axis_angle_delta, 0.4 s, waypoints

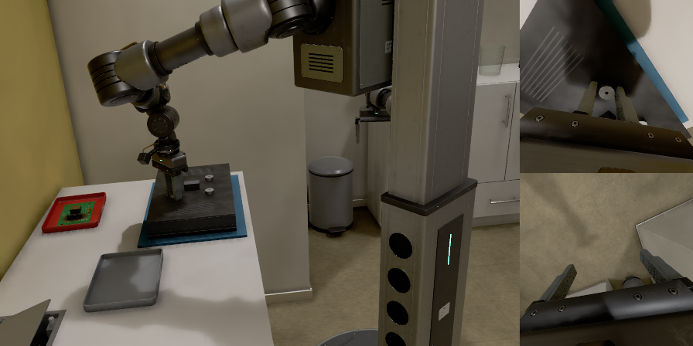R 425 -503 25, 0 0 -100, 74 68 0, 110. L 471 327 73, 0 0 -100, 100 0 0, 32. Base. Camera -702 972 645, 72 -59 -37, -65 -76 -6

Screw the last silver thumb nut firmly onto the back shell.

right position: 0.0 0.0 0.0
left position: 0.0 0.0 0.0; rotation: 0.00 0.00 1.00 50.9
base: 0.0 0.0 0.0
